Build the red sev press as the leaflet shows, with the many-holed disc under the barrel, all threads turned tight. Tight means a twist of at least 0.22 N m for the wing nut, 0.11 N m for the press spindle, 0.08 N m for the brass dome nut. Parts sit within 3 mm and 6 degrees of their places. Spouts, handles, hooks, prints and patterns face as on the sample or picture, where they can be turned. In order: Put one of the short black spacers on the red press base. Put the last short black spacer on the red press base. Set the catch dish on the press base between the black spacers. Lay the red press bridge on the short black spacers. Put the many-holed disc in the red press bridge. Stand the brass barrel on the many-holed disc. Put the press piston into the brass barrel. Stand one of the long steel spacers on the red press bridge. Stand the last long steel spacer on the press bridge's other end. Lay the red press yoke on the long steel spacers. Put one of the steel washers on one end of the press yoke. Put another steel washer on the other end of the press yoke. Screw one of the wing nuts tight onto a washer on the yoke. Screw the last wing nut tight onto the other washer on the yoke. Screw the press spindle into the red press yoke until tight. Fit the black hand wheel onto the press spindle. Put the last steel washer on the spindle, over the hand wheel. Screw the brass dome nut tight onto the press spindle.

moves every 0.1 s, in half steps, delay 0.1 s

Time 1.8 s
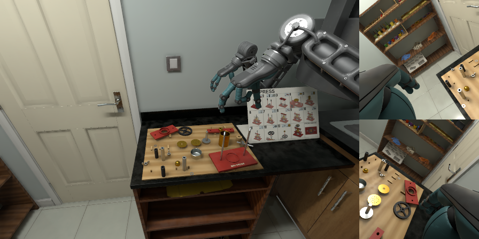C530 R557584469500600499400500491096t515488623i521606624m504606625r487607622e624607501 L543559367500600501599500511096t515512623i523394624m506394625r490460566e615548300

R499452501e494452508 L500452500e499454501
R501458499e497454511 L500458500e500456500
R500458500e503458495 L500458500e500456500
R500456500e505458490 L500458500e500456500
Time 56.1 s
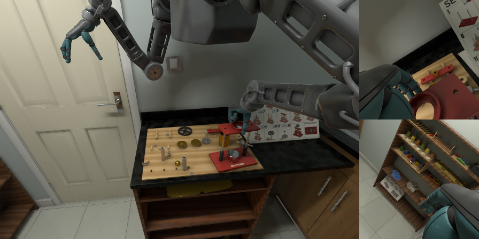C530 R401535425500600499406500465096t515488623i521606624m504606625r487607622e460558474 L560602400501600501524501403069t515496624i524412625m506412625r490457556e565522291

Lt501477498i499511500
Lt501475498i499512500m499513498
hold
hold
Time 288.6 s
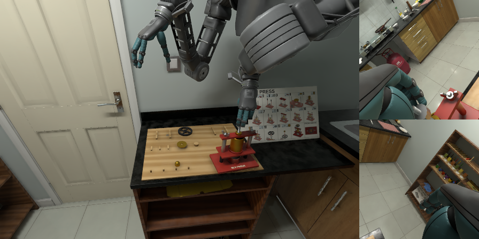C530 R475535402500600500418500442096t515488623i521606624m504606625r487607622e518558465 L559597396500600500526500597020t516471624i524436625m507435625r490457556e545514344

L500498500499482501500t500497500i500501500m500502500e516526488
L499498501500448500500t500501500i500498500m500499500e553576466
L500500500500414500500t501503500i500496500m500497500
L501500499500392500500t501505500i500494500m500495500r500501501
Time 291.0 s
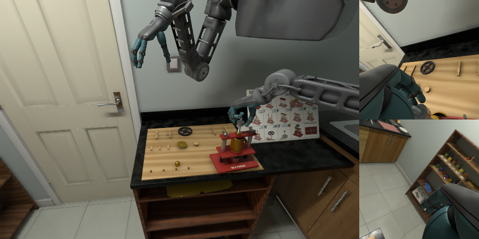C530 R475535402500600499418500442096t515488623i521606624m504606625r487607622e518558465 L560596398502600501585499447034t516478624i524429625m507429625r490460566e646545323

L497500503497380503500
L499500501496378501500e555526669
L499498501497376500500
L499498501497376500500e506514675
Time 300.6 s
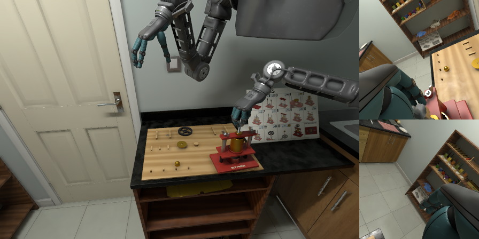C530 R475535402500600499418500442096t515488623i521606624m504606625r487607622e518558465 L560597399500600500598500522020t515470624i523436625m506435625r490459558e654550345

L499500501503624500500
L499500501501620499500
L497500503501618499500r500499499e402458376
L497500503503616500500
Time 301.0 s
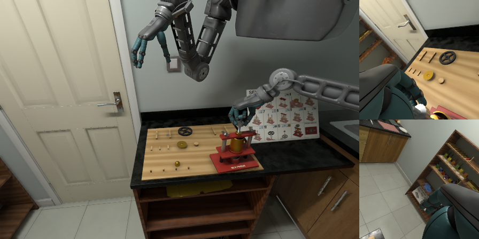C530 R475535402500600499418500442096t515488623i521606624m504606625r487607622e518558465 L560597398501600499581499442020t514471624i524437625m506435625r490459557e640543317

L497500503504614499500
L497500503503614497500
L498500504501616499500
L498500504501620499500
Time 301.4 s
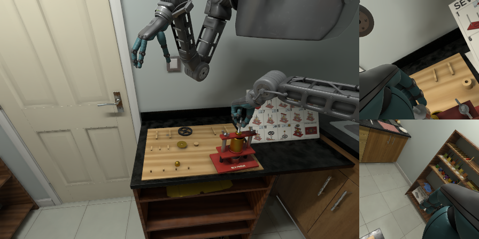C530 R475535402500600500418500442096t515488623i521606624m504606625r487607622e518558465 L560597397500600499516499401020t515471624i524436625m506435625r490458556e615535303

L498500504501624499500
L498500504501628499500
L500500506501628499500
L500500506500628497500
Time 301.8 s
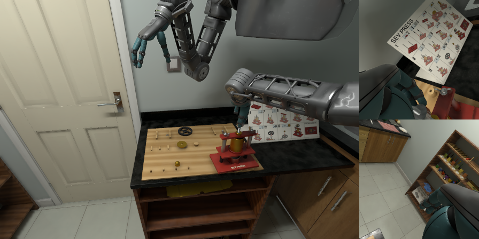C530 R475535402500600500418500442096t515488623i521606624m504606625r487607622e518558465 L559597397499600499435499424020t515471624i524436625m506435625r490458556e588532307

L501500504500628497500
L501500504500628497500
L501500504499626499500
L503500506499626499500
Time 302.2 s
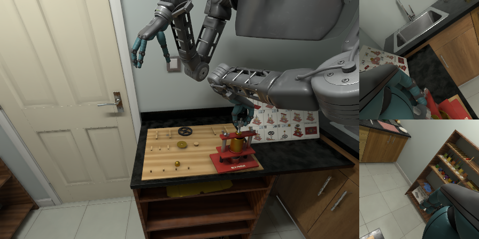C530 R474535402500600500418500442096t515488623i521606624m504606625r487607622e518558465 L559597396500600499400500501020t516471624i524436625m506435625r490458556e566529321

L503500503499628499500e428480578
L501500501497628500500t500478492r500499499e467510568
L501500501499626501500e500534554
L501498501499626501500e491516541
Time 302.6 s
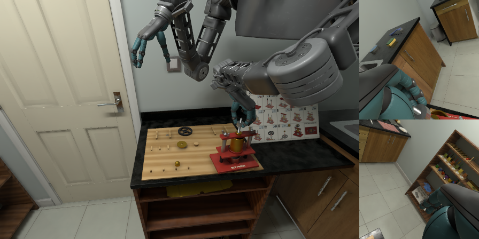C530 R475535402500600500418500442096t515488623i521606624m504606625r487607622e518558465 L559598396499600500437500578020t516471624i524436625m506435625r490457555e558530334

L500498500497620500500e471484531
L500498500497604500500e468472521
L501498501499588501500e452444527
L501498501499566501500e437422538
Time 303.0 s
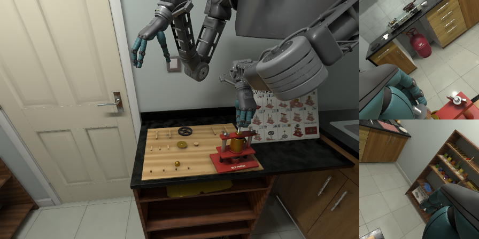C530 R475535402500600500418500442096t515488623i521606624m504606625r487607622e518558465 L559598397500600500506500600020t516471624i524436625m506435625r490457555e552524339

L500498500499540501500e446428538
L500498500499518501500
L501498499
L501498499500502500500
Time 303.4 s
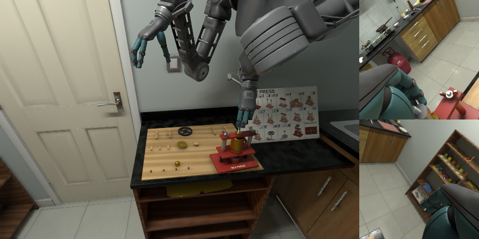C530 R475535402500600500418500442096t515488623i521606624m504606625r487607622e518558465 L559598396499600499525501597020t516470624i524436625m506435625r490457555e545515344

hold
Lt499479493i498509498m500509496
L500498500499496501500t499490497i499504499m500505498
L500498500499490501500t500501500i500500499m499500500
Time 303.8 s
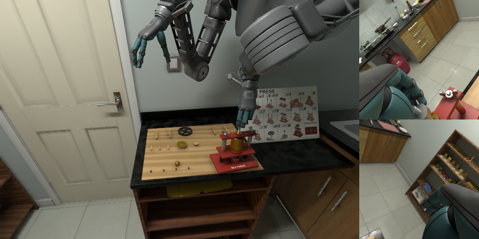C530 R475535402500600500418500442096t515488623i521606624m504606625r487607622e518558465 L559597396500600500525501597020t516471624i524436625m507435625r490457555e545515344

L500498500500466500500t500502500i500498500m500498500e534548478
L500498500500432500500t500504500i500496500m500496500e566586460
L501500499500404500500t500505500i500494500m500495500r500501503
L499502499499392501500t500505500r500501505
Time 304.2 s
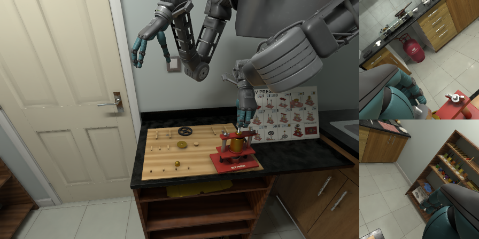C530 R475535402500600499418500442096t515488623i521606624m504606625r487607622e518558465 L559597397500600500484500599029t515475624i524431625m506430625r490457556e555527338

L497502500499390501500t500503500m500498500r500501505e538534477
L500502500499388499500t500501500r500501506e509494471
L501500501500388500500r500501505e506482459
L499498501500388500500r500501504
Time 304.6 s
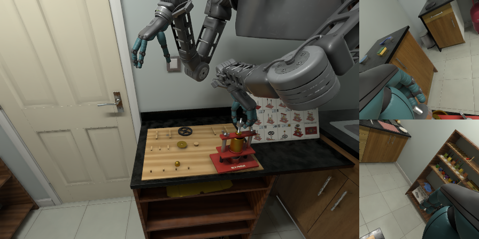C530 R474535402500600499418500442096t515488623i521606624m504606625r487607622e518558465 L559598397500600499419501558034t515478624i524429625m506429625r490459564e559530332

L501500501500388500500
L500500500500386500500
L499500499500388500500r500500501e580520436
L501500499500388500500i499500500e594522440
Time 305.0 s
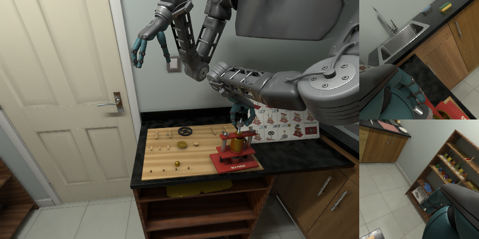C530 R475535402500600499418500442096t515488623i521606624m504606625r487607622e518558465 L559597397500600499402500482034t515478624i524429625m506429625r490459566e573534320

L501500499500388500500
L501500499500388500500
L499500499500388500500
L500500500500388500500
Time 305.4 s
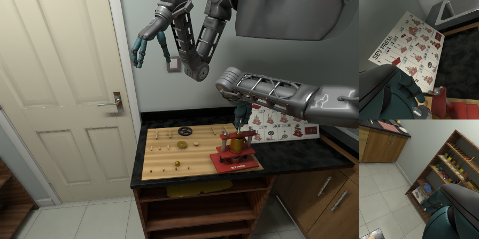C530 R475535402500600499418500442096t515488623i521606624m504606625r487607622e518558465 L559597397501600499444500417034t515478624i523428625m506429625r490459566e595538309

L501500501500386500500
L501500501499386501500m500501500
L501500501499392501500t500490500i500510500m500505500e623510508
L501500501500398503500
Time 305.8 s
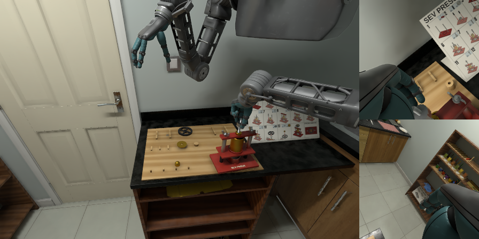C530 R475535402500600499418500442096t515488623i521606624m504606625r487607622e518558465 L560597397502600500519499402030t515476624i523431625m506430625r490459566e619539307

L501500501501420501500t500496500i500504500m500505500
L500500503501454501500t501502500i500499500m500505500
L499500501499496501500t501499500i500501500m500501500
L499502501499534501500t502485496i499507498m500505498r500500498
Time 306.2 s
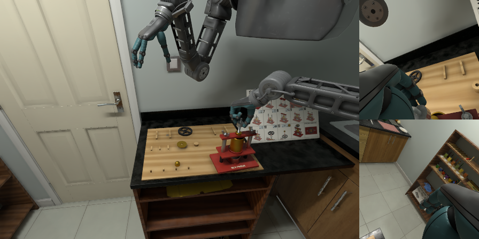C530 R475535402500600500418500442096t515488623i521606624m504606625r487607622e518558465 L560597398501600501551500414024t515474625i524435625m506435626r490459566e631540310

L500502500500572500500t502475492i499512497m499508496r500500497
L499500501500602500500t501480494i499509498m500507497r500500497
L499500501500620500500t501478493i499510497m500508497r500500497
L499500501501626499500t501476491i498511496m500509496r500500497
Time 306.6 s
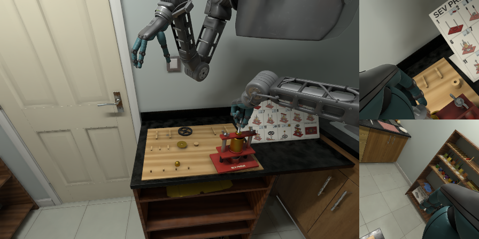C530 R475535402500600500418500442096t515488623i521606624m504606625r487607622e518558465 L560598397501600499492499400020t516471624i524437625m506435625r490459563e611537306

L499500501501628499500t501472490i498512496m499511496r500500497
L500500503501628499500t502470488i497514495m499512495r500500497
L500500503500628500500r500499497
L500500503500628500500
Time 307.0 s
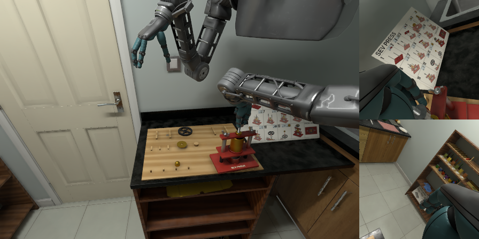C530 R475535402500600500418500442096t515488623i521606624m504606625r487607622e518558465 L559598397500600499418499442019t516470624i524437625m506436625r490459559e585536313

L501500504500628500500t501471488r500499498
L501502504499628499500
L501502504499628499500
L503502503499628499500r499499499
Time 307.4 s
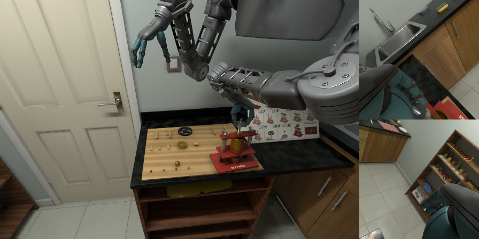C530 R474535402500600500418500442096t515488623i521606624m504606625r487607622e518558465 L559598396499600499403500526019t516470624i523436625m505436625r490458557e565531326

L501502501500628500500e454492560
L500502500500628500500t498471489r500499499e485512549
L501500499499626499500e482500537
L500500500497626500500t493472489e466474528
